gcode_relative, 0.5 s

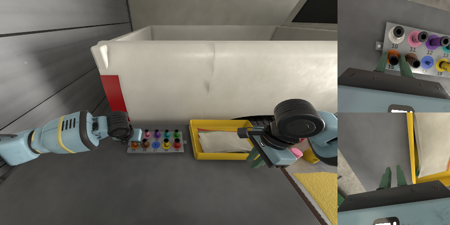R 393 -296 128, -1 0 -100, 100 0 -1, 15. L 540 172 36, 32 -2 -95, -5 -100 0, 32. Base. Head 0 40. Camera 201 0 515, 77 0 -64, 0 -100 0

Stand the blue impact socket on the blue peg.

T2 G91 G1 X-0.1 Y-0.1 Z29.7
